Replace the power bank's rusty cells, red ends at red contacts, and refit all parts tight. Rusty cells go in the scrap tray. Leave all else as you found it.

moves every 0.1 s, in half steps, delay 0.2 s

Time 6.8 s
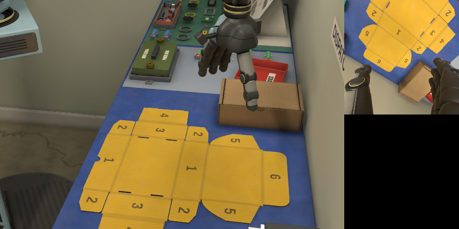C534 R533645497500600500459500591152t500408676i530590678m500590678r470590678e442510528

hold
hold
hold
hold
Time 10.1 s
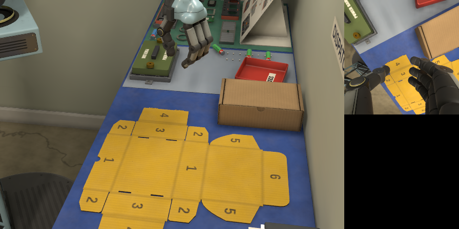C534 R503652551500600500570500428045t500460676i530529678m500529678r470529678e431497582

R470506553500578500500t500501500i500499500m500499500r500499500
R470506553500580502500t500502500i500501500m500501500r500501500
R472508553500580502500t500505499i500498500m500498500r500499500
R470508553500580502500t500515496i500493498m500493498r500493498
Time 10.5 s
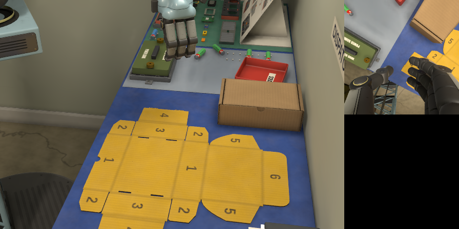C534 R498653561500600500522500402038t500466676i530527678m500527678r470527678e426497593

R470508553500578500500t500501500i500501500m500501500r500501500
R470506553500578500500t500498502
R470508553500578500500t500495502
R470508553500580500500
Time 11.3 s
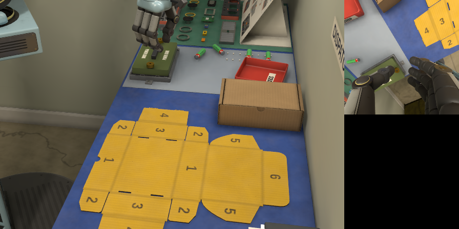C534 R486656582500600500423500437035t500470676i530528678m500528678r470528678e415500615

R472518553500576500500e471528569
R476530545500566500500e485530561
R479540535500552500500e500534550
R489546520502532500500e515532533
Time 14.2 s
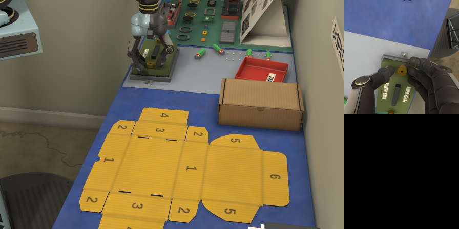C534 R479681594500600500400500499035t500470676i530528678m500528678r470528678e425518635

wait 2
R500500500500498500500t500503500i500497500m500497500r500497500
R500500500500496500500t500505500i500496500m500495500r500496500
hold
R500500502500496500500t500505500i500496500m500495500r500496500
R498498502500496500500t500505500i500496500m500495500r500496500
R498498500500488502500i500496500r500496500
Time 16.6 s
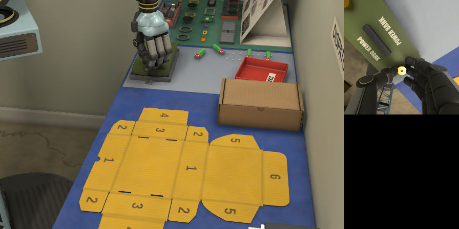C534 R479681594500600500580500440020t500478675i530518677m500521678r470518677e435505599

R502500498500386500500t500511496
R502500498500386500500m500493498
R502500498500386500500t500509497
R504498498500386500500t500507498i500501500m500494498
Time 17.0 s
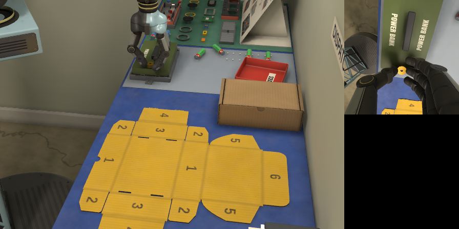C534 R479681594500600500599500515019t500479675i530517677m500521678r470517677e438503590

R502498498500386500500t500505498r500501500
R502500498500386500500t500504499i500502501m500495499r500502501
R502500498500386500500t500504499
R502500500500384500500t500503499
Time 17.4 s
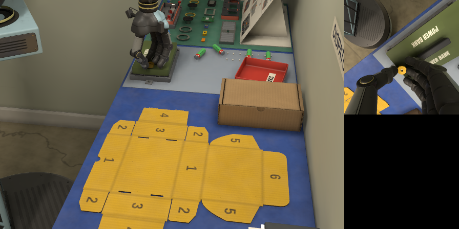C534 R479681594500600500559500581020t500479676i530517677m500522678r470517677e440503581

R502500498500384500500i500501500m500495498r500502500
R502500498500386500500t500502499i500502500m500496498
R502500498500386500500t500501500m500496499r500502500
R500500500500386500500t500502499i500501500m500494498r500501500
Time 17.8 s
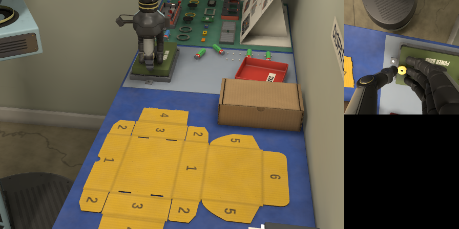C534 R479681594500600500483500599020t500479676i530519678m500522679r470519677e442504572

R500500498500386500500t500504499i500499500m500493498r500499500e512508453
R500500498500386500500t500506498i500498499
R500500498500386500500m500492497r500498499
R500500498500386500500
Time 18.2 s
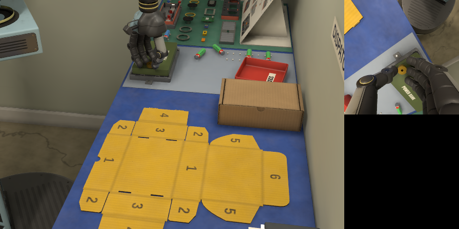C534 R479681594500600500418500557020t500479676i530519678m500522679r470519677e445505562

R500500498500388500500i500499500m500492498r500499500
R500500498500390500500t500504499
R498500496500392500500
R500500496500394500500m500493498
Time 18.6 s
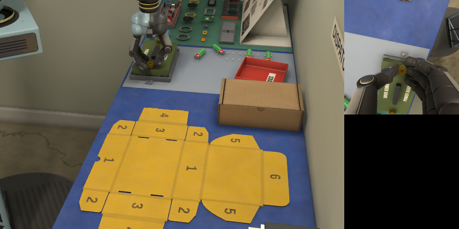C534 R479681594500600500402500482020t500479675i530518677m500522679r470518677e448509551

R500500496498406500500t500504499i500501500m500494498
R500502496498440500500t500503499r500501500
Rt500502499m500495498
Ri500502501
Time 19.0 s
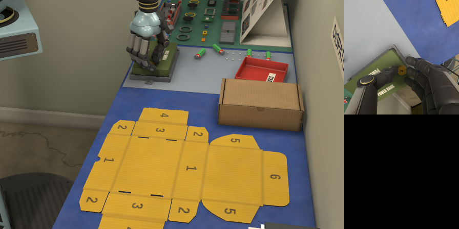C534 R479680594500600500436500423020t500478676i530518677m500522679r470518677e450512541

Ri500501501
Rt500506498i500499500m500495499
R498500500t500503499i500499499m500498499
R498500500500504502500t500500501m500501500
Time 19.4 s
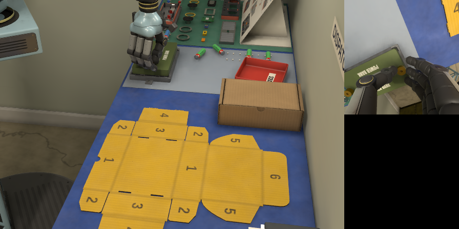C534 R479681594500600500439500421021t500477676i530519678m500521678r470519677e450512541

Rt500499500i500501500
R498500502500506500500t500499500i500502500m500501500r500501500
R496500502500530500500t500499499i500502500m500501500r500502500
R498500502500568500500t500498500i500503500m500502500r500503500
R500498500500596500500t500495500i500504500m500504500r500505500
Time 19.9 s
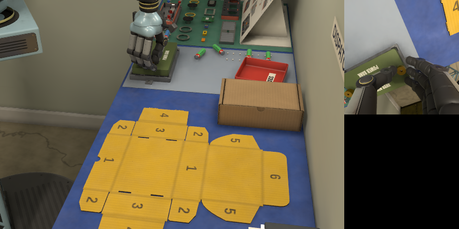C534 R479680594500600500436500423023t500476676i530519677m500523678r470519677e450512542

R500496500500608500500t500495500
R500496500500612500500t500497500i500503501m500502500
R500498500500614500500i500503501r500502501
R500500502500616500500
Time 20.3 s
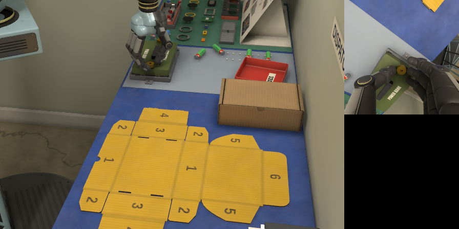C534 R479680594499600500402500478031t500472676i530523677m500526678r470524677e447508552

R500500500500616500500
R500500500500616500500r500501500
R500500500500616500500
R500500500500616500500
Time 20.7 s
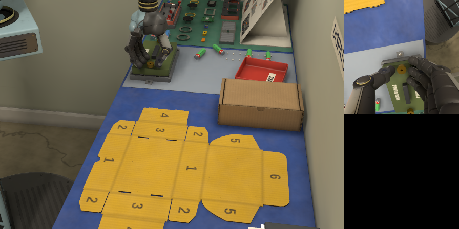C534 R479680594500600500417500556032t500471676i530525678m500526678r470525678e444505563

R500500500500616500500
R500500500500616502500
R500500500500616502500
R500498500500616500500
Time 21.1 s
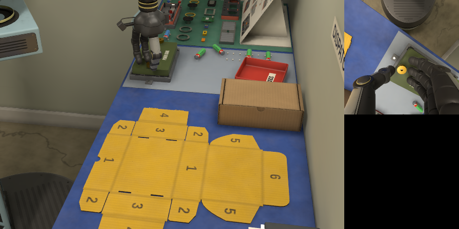C534 R479680594500600500483500599032t500471676i530525678m500526678r470526678e441503573

R500500500500616500500
R498500500500616500500
R500500500500618502500
R500500500500616500500
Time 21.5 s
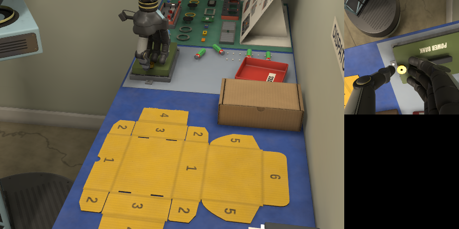C534 R479680594500600501560500580032t500471676i530525678m500526678r470526678e439503582

R500500500498616500500
R498500500498616500500e484504559
R500500502500616500500
R500500500500616500500
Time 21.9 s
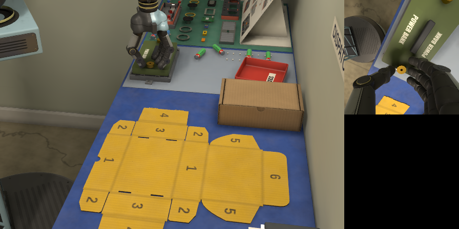C534 R479680594500600500599500511032t500471676i530525678m500526678r470526678e437503591

R500500500500616500500
R500500500500616500500
R498502500500616500500
R500502500500616500500
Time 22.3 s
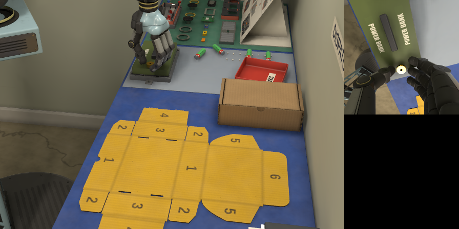C534 R479680594500600500576500435032t500471676i530525678m500526678r470526678e434504601

R500500500500616502500
R500500500500616502500e481520567
R500500500500614500500
R500502502498610500500
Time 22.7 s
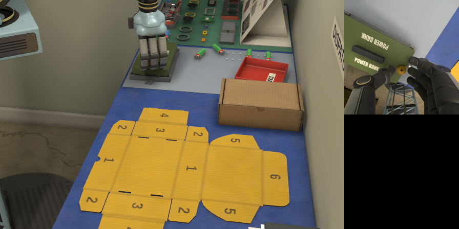C534 R479680594499600501505501400032t500471676i530525678m500526678r470526678e431507612

R500502500498608500500
R500502500500606500500
R500502500500604500500
R500502498500602502500
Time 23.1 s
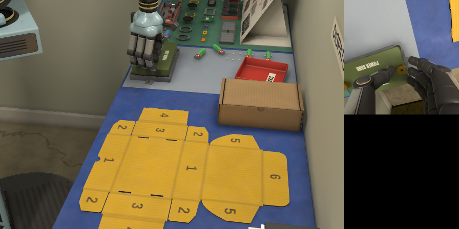C534 R479681594500600500434500425032t500471676i530525678m500526678r470526678e428512624

R500502500498600502500
R500502500500598500500
R498502500500584500500
R500502498500548500500
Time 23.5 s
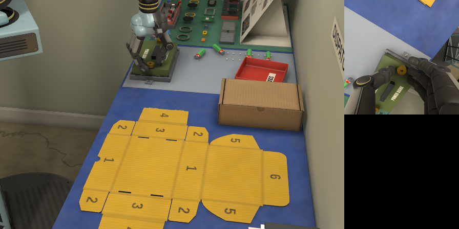C534 R479681594499600500401499486032t500471676i530525678m500526678r470526678e425517634

hold
R500498500500502500500
R500498498500500500500
R500500500
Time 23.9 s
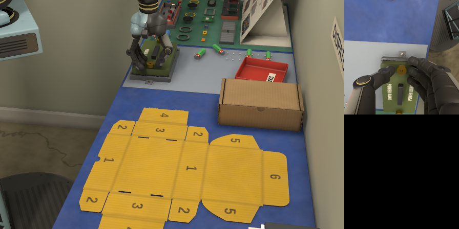C534 R479681594500600500401500516032t500471676i530525678m500526678r470526678e424519637

Rt500502500m500498500r500499500
R500500500500498500500t500505500i500496500m500495500r500495500
R500498498500496500500t500506500m500494500
R500498498500496500500t500506500i500496500r500495500
R500500498500494500500t500503499i500499500m500498499r500499500e500502504
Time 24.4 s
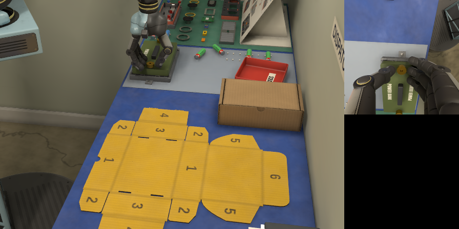C534 R479681594500600500401500515027t500474676i530524678m500524678r470524678e424519636

R500500500500466500500t500506497i500498499m500496498r500497499
R500500500500432500500t500511495i500496498m500493497r500495498
R500498500500408500500t500513495i500495498m500493498r500494498
R500498500500400500500t500514494i500494498m500490497r500494498
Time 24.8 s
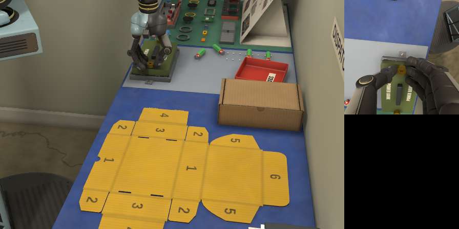C534 R479681594500600500400500499021t500478675i530521677m500521678r470520678e425517634

R498498500500398500500t500515495i500495499m500489497
R498498498500396498500i500496499m500488496r500496499
R498498498500394498500t500512496i500498500r500498500
R498498498500392500500t500510496i500500501m500490497r500500501
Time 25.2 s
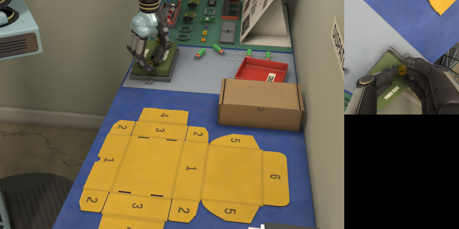C534 R479681594499600500423499436019t500480675i530515675m500522678r470514676e428512624

R500498496500390500500t500507497i500502501m500492498r500503501
R500498496500388500500t500505498i500504501m500493498r500504501e516482445
R500498496502386500500t500503499i500504501m500494499r500504501
R500500498500384500500m500494498
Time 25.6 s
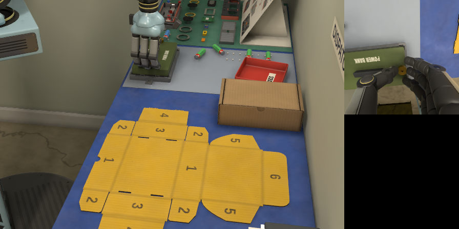C534 R479681594500600500488500401019t500479675i530515676m500522678r470514676e431508613

R500498498500382500500t500506498
R500498498500382500500t500507498m500494498
R502500498500382500500t500508498i500499500m500493498r500499500
R502500498500384500500
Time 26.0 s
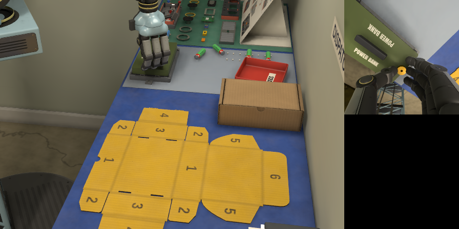C534 R479681594500600500564500423020t500478675i530518677m500521678r470517677e434505602

R500500498500384500500
R500500498500384500500t500506498m500494498
R502500498500382500500t500504498i500501500m500495498r500501500
R502500498500382500500t500503499i500502501m500495499r500502501
